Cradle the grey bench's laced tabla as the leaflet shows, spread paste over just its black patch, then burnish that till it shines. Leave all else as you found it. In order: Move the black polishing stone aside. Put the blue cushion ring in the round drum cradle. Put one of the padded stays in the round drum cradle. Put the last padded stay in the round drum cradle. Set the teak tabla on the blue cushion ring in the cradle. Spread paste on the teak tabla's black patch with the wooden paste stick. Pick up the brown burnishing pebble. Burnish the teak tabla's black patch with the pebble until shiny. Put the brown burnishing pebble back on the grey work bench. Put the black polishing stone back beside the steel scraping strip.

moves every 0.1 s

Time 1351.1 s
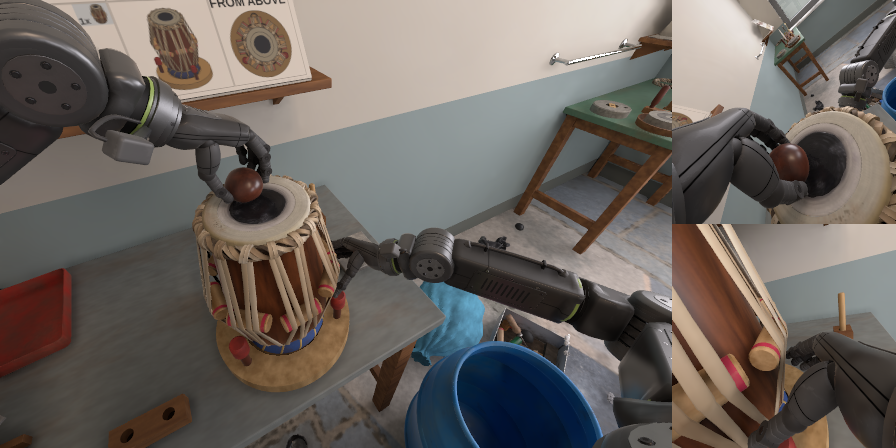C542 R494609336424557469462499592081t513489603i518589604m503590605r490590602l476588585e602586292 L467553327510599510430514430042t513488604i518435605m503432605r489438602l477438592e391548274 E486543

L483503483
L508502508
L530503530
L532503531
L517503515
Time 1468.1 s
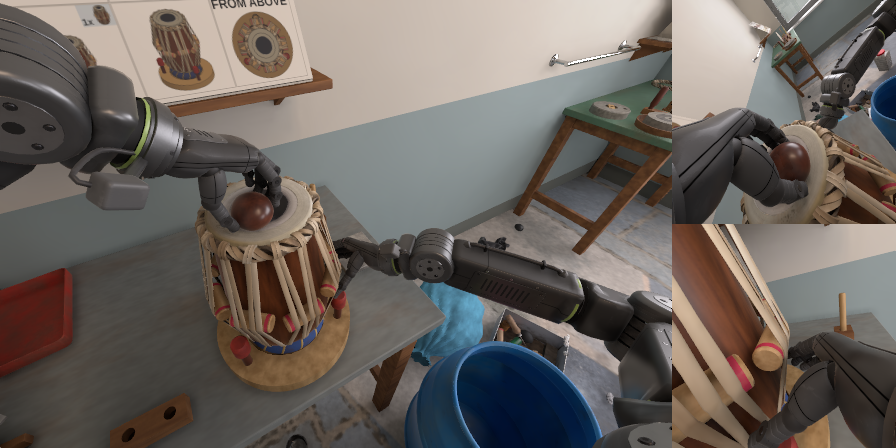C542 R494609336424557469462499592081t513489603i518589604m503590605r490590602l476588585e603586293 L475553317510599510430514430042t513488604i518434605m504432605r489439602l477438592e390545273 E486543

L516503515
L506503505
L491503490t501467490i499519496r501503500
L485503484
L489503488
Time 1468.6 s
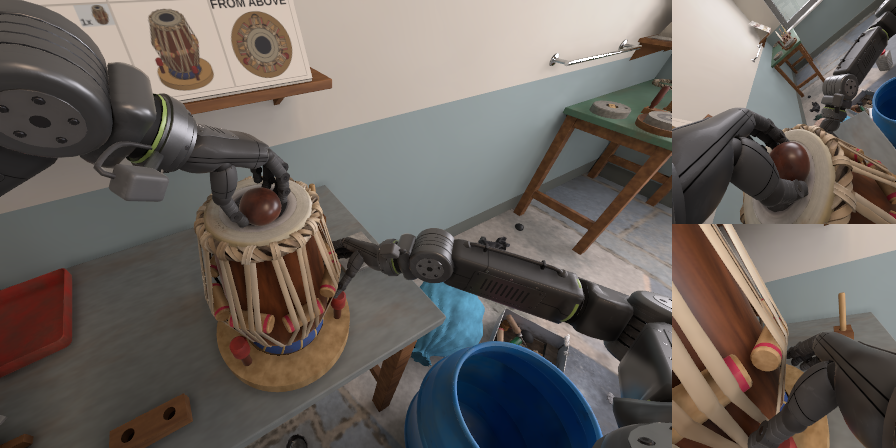C542 R494609336424557469462499592081t513489603i518589604m503590605r490590602l476588585e602586292 L475553317509599510430514430042t513488604i518434605m504432605r489438602l477438592e390545273 E486543

L501503500
L514503513
L515503515
L507503506
L492503491
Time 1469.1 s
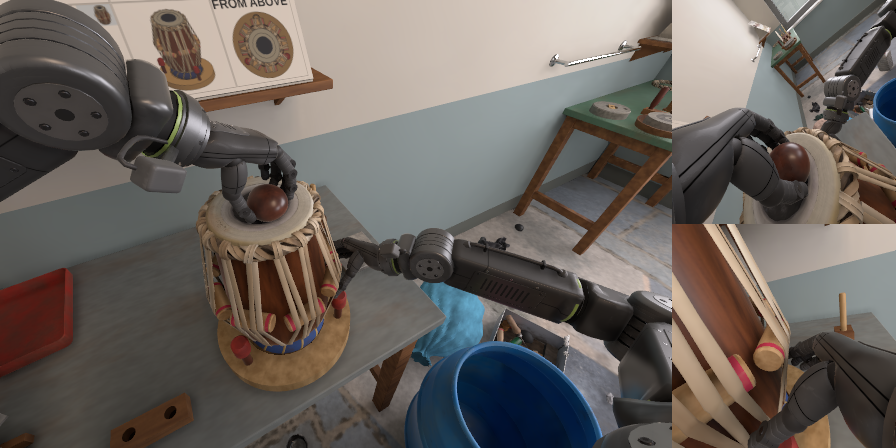C542 R494609336424557469462499592081t513489603i518590604m503590605r490590602l476588585e603586293 L478553320509599509430513430042t513488604i518434605m504432605r489439602l477438592e394544276 E486543

L480503479
hold
L498503497
L513503512
L521503520
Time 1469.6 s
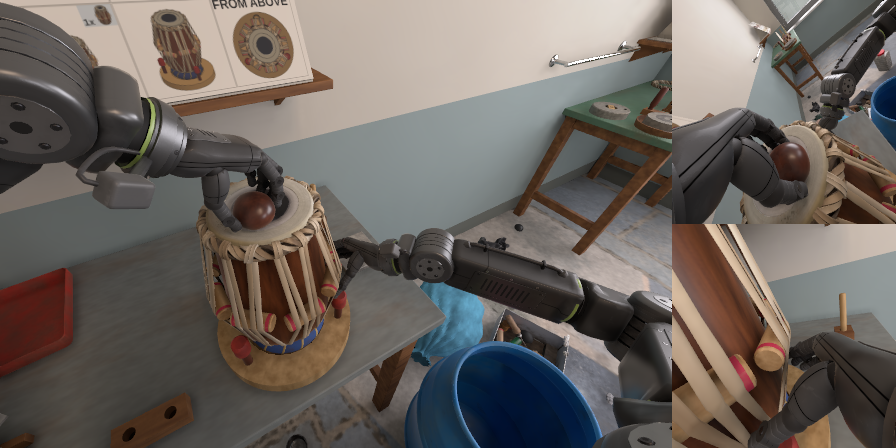C542 R494609336424557469462499593081t513489603i518590604m503590605r490590602l476588585e603586293 L476553317510599510430514430042t513488604i518434605m504432605r489438602l477438592e391545274 E486543

L513503512
L496503495
L485503484
L483503483
L493503493
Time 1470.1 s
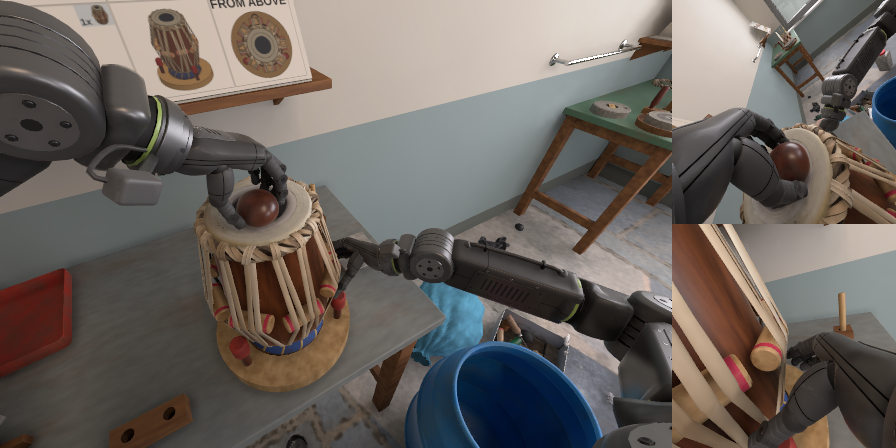C542 R494609336424557469462499592081t513489603i518589604m503590605r490590602l476588585e603586292 L475553317510599510430514430042t513488604i518434605m504432605r489438602l477438592e390545273 E486543

L508503508t500467491r501504499
L515503514
L512503510
L499503498
L485503485t502466490
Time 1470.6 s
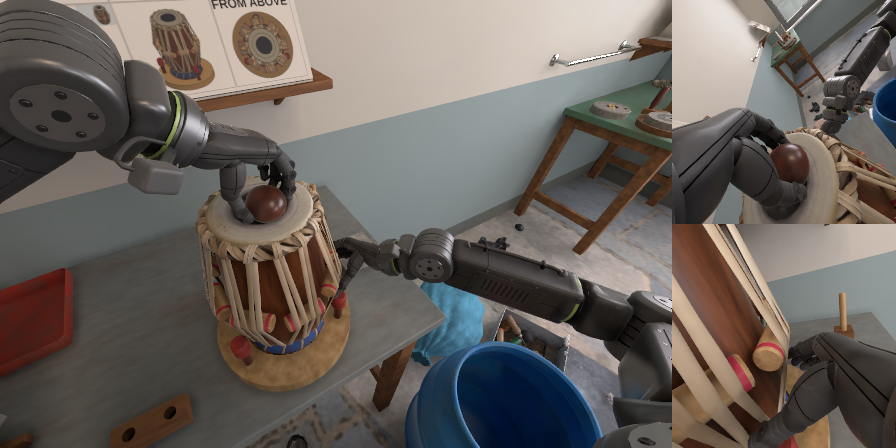C542 R494609336424557469462499592081t513489603i518589604m503590605r490590602l476588585e603586293 L478553319509599510430513430042t511489604i518435605m504433605r489438602l477438592e393545276 E486543

L484503483
L493503492
L507503506
L520503519
L517503516t504466490
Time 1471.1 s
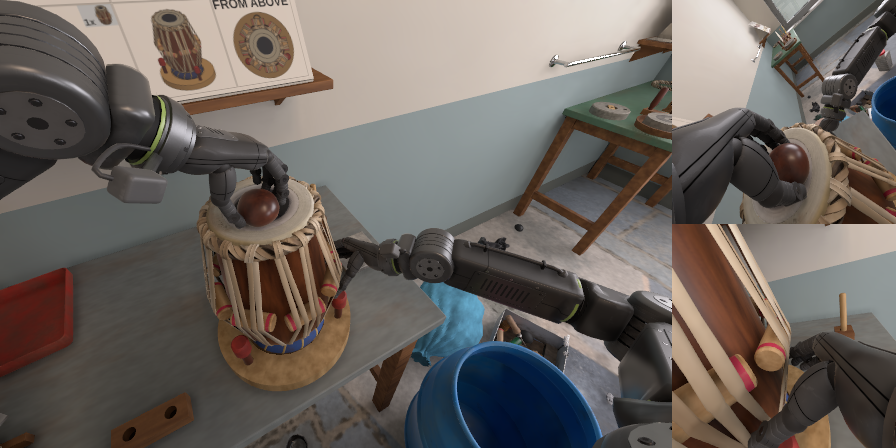C542 R494609336424557469462499593081t513489603i518590604m503590605r490590602l476588585e603586293 L477553319510599510430514430042t511489604i518435605m504433605r489438602l477438592e393546276 E486543

L502503501
L486503485
L479503478
L486503486
L503503502
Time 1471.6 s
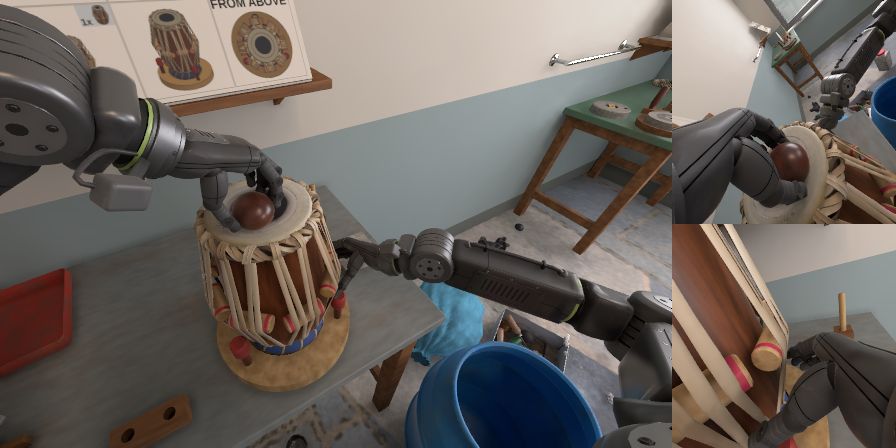C542 R494609336424557469462499592081t513489603i518589604m503590605r490590602l476588585e603586293 L474553316510599510430514430042t512488604i518434605m504432605r489438602l477438592e390546273 E486543

L515503514
L517503515
L506503506
L491503490
L485503484
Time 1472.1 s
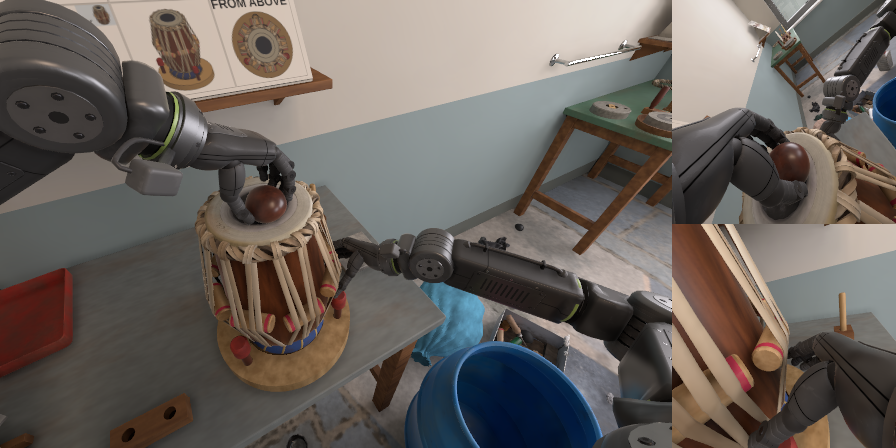C542 R494609336424557469462499592081t513489603i518589604m503590605r490590602l476588585e603586293 L477553319509599510430513430042t513488604i518434605m504432605r489438602l477438592e393546276 E486543

L488503488
L500503500
L514503513
L515503514
L507503506
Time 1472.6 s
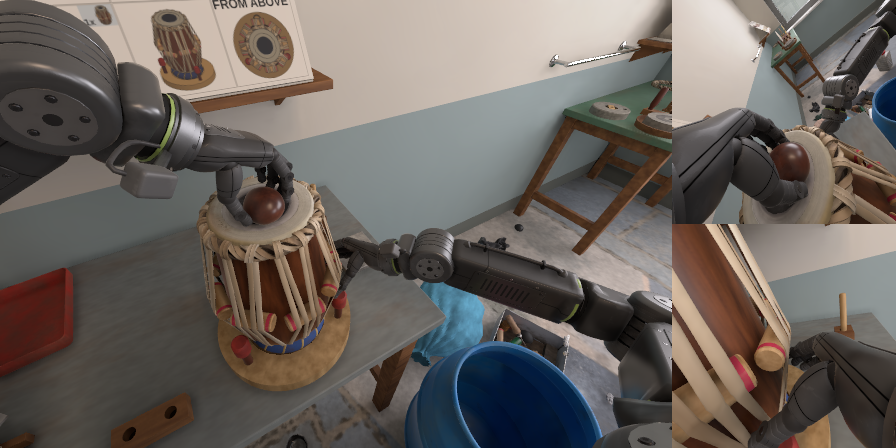C542 R494609336424557469462499593081t513489603i518590604m503590605r490590602l476588585e603586293 L478553319509599509430513430042t513488604i518434605m504432605r490438602l477438592e394546277 E486543

L492503491
L480503479
hold
L498502497
L513502512
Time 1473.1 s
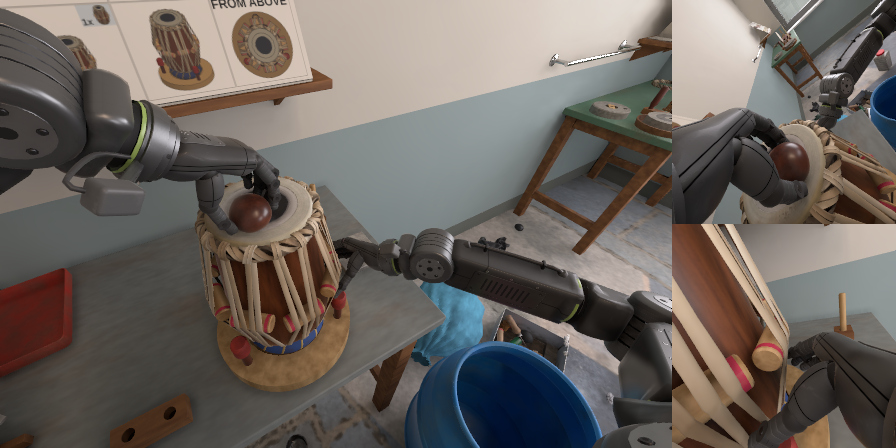C542 R494609336424557469462499592081t513489603i518589604m503590605r490590602l476588585e603586293 L474553315510599510430514430042t513488604i518434605m504432605r489438602l477438592e390547273 E486543

L521503520
L513503512
L497503496
L485503484
L484503483
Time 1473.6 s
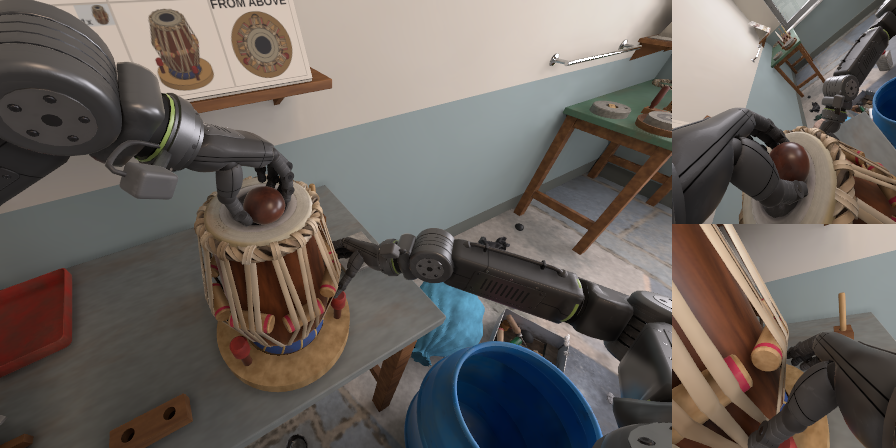C542 R494609336424557469462499592081t513489603i518589604m503590605r490590602l476588585e602586292 L477553319509599510430513430042t513488604i518434605m504432605r489438602l477438592e392546275 E486543

L493503492
L508502508
L515503514
L511503511
L505503503
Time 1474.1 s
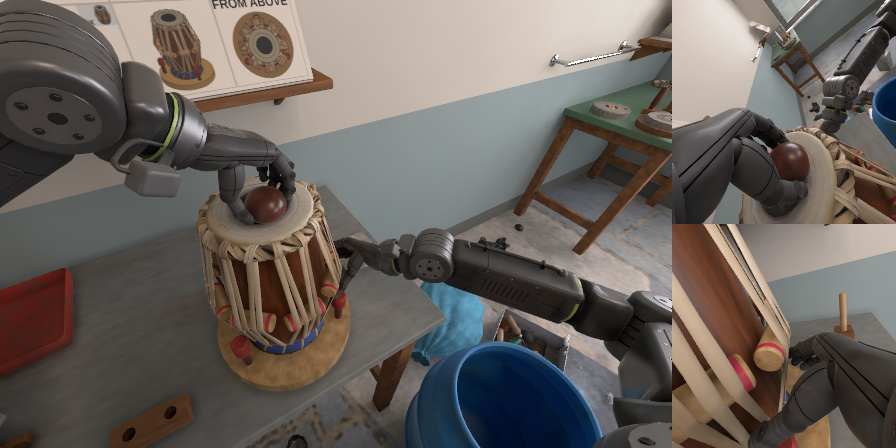C542 R494609336424557469462499592081t513489603i518589604m503590605r490590602l476588585e603586293 L478553319509599509430513430042t513488604i518434605m504432605r490438602l477438592e394546277 E486543

hold
hold
L500503499
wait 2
L495503494
L486503484500500499500
